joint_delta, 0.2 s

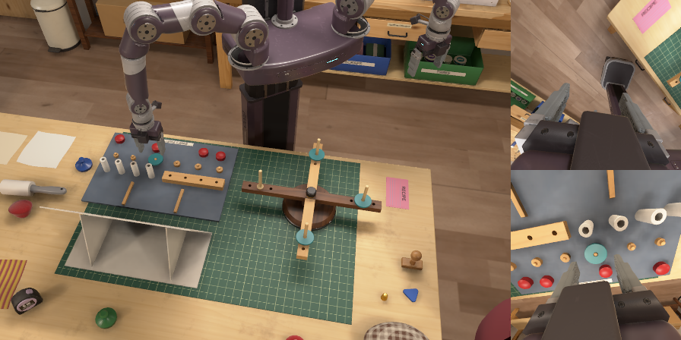R joints 93 59 15 99 1 8 -59, 40 -553 85, 0 1 -100, -57 -82 -1, 66. L joints 35 10 15 130 0 25 -35, 284 344 314, 0 0 -100, 0 -100 0, 94. Torso joints 941. Base. Camera 1168 -665 1311, -57 25 -78, 42 91 -1

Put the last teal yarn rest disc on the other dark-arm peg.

R501510502492501496499500 B500500500
